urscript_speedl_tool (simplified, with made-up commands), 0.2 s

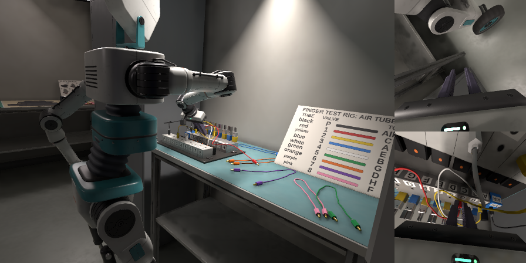R 50 283 1275, 42 71 56, -80 0 60, 12. L -469 694 1181, 51 85 13, -84 52 -16, 30. Base. Camera 1207, 1 21 98, 100 -5 0

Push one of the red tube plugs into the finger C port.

right: speedl(in_tool([0.004, 0.000, 0.005, 0.00, 0.00, 0.00]), a=5)
right: rq_move(254)
left: speedl(in_tool([0.000, 0.000, 0.000, 0.00, 0.00, 0.00]), a=5)
left: rq_move(196)
set_base([0.000, 0.000, 0.00])
